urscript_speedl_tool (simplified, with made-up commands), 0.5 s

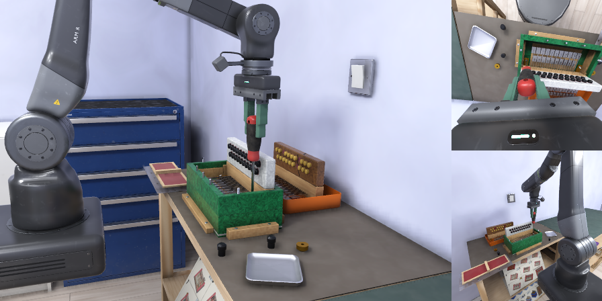R 67 157 861, 0 100 1, -52 -1 85, 31. Base. Camera 387, 0 23 97, 100 -1 0

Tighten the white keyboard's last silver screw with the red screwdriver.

speedl(in_tool([0.000, 0.001, 0.000, 0.01, 0.00, 0.05]), a=5)
rq_move(203)
set_base([0.000, 0.000, 0.000])
